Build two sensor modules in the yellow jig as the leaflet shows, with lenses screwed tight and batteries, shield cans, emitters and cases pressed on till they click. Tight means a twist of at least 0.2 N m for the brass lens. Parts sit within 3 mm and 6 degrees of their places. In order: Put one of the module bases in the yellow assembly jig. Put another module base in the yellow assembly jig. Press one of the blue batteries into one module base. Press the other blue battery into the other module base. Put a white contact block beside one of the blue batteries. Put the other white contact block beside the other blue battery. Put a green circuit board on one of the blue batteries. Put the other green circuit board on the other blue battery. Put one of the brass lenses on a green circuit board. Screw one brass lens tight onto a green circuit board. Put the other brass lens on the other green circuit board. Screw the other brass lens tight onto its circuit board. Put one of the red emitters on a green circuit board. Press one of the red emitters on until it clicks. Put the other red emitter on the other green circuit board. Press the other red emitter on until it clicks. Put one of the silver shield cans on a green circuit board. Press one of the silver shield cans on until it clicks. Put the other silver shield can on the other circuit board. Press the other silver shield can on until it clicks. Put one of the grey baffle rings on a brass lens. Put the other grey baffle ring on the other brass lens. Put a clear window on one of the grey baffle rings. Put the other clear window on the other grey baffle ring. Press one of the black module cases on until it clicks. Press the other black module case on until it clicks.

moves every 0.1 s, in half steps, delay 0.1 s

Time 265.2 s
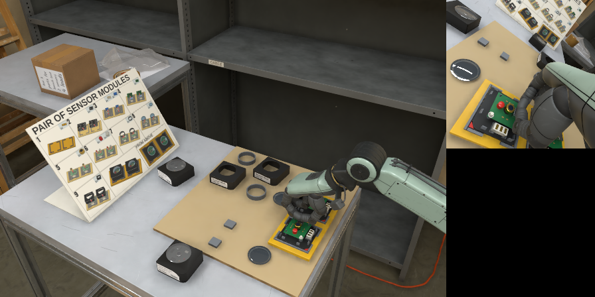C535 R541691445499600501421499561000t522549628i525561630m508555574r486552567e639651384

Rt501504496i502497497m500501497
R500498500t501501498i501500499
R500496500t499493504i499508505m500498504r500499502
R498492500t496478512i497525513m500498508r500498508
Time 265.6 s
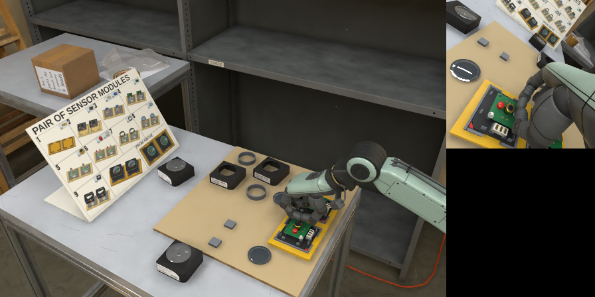C535 R541691445499600501421499561000t522548627i527563629m508556571r486552565e639651384

R499486502t494465515i494538515m500498515r500498511
R499482502500502500500t498471511i494530510m500499509r500498508
R496484507500504500500i496515503m499500507r500499507
R491488514500504500500t501496501i498503500m500500505r500499505
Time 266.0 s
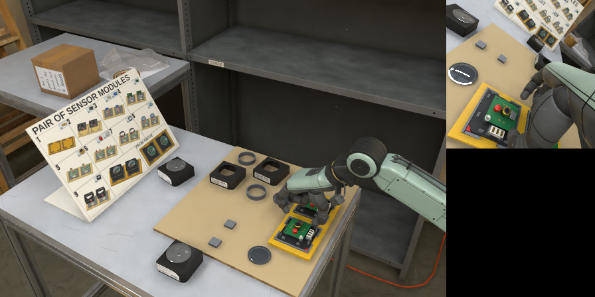C535 R541688445499600501422498562043t518514643i521600645m508553585r486549575e639652385

R483492523500506500500i499499500m500500504
R475498533500510500500
R471500542500514500500t501500501i500499500
R468500547502516500500t501500501
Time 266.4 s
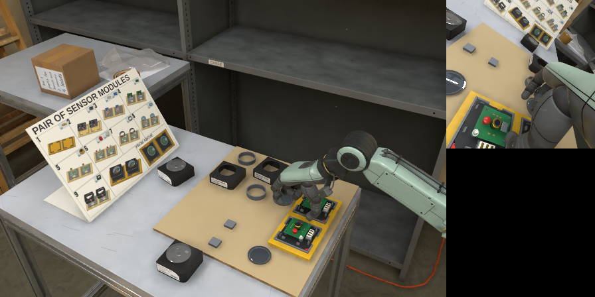C535 R536687453499600501427499568045t519512644i519600645m508553589r486549580e631651389

R464500548502516500500t501501500
R464498548500516500500i500499500
R465498550500516500500
R465500550502516501500
